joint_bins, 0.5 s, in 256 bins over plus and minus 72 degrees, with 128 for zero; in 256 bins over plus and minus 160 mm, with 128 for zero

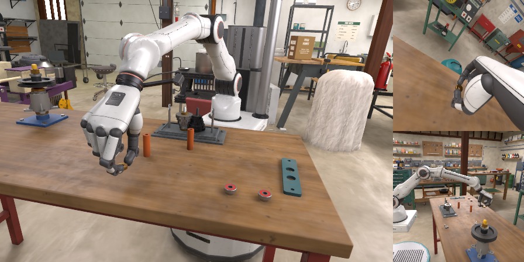R joints 0 42 63 -2 44 -28, 864 45 31, 1 0 -100, 98 18 0, 7, tips 24 45 155, 25 85 157, 9 62 91, -14 59 81, -31 59 73. Torso joints 357. Base. Camera 1264 430 334, -84 -41 -35, -46 89 5

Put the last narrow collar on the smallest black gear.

131 96 169 150 125 94 0 128 128 128 128 128 128 128 128 127 128 129 128 128 128 128 128 128 128 128
